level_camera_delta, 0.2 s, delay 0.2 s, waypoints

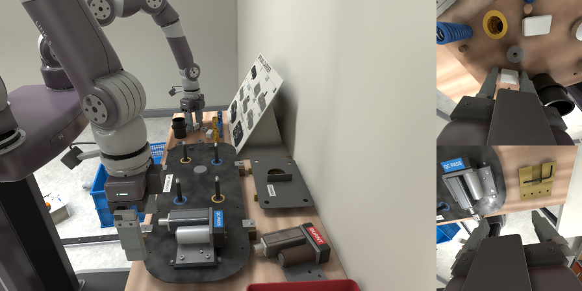R -141 351 363, 0 100 -1, 3 -1 -100, 94. L -119 504 1091, 0 100 0, -58 0 -81, 48. Base. Camera 497, -2 48 88, 100 5 0

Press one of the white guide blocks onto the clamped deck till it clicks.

R500500500501501500500 L500500500500501500460 B500500500
